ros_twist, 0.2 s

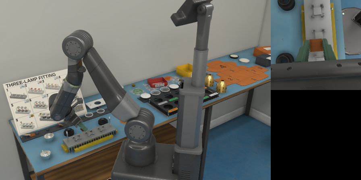R 392 -154 90, -37 -39 -84, -71 70 0, 29. Base. Camera -124 1055 975, 17 -87 -46, -98 -19 -1

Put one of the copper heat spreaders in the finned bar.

twist: {linear: {x: -0.044, y: 0.009, z: 0.005}, angular: {x: -0.01, y: 0.00, z: -0.03}}
gripper: {position: 0.023}
cmd_vel: {linear: {x: 0.000, y: 0.000}, angular: {z: 0.00}}
